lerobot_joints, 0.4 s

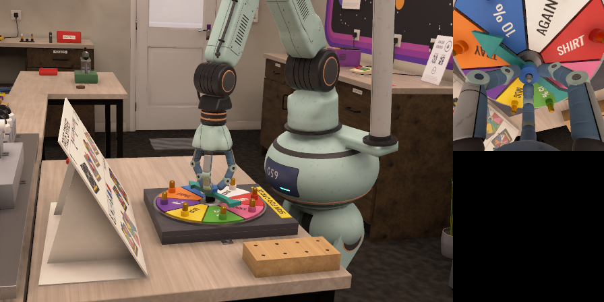R joints -17 25 122 -5 26 -85, 376 124 81, 0 0 -100, -28 96 0, 28, tips 0 -22 146, 20 12 146, -18 10 146. Torso joints 283. Base. Camera 1046 1192 500, -54 -80 -26, -84 54 5
{"j1.pos": -17.3, "j2.pos": 25.1, "j3.pos": 121.8, "j4.pos": -4.7, "j5.pos": 26.0, "j6.pos": -84.7, "grip.pos": 20, "thumb_x.pos": 0.0, "thumb_y.pos": -22.0, "thumb_z.pos": 145.9, "index_x.pos": 20.1, "index_y.pos": 11.8, "index_z.pos": 146.2, "middle_x.pos": -18.1, "middle_y.pos": 10.2, "middle_z.pos": 146.2, "t1.pos": 283.0, "forward.pos": 0.0, "left.pos": 0.0, "turn_left.pos": 0.0}

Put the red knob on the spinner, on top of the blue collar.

{"j1.pos": -17.3, "j2.pos": 25.1, "j3.pos": 121.8, "j4.pos": -4.7, "j5.pos": 26.0, "j6.pos": -84.7, "grip.pos": 25, "thumb_x.pos": 0.0, "thumb_y.pos": -25.9, "thumb_z.pos": 145.9, "index_x.pos": 22.4, "index_y.pos": 13.0, "index_z.pos": 146.0, "middle_x.pos": -22.4, "middle_y.pos": 12.8, "middle_z.pos": 146.0, "t1.pos": 283.0, "forward.pos": 0.0, "left.pos": 0.0, "turn_left.pos": 0.0}
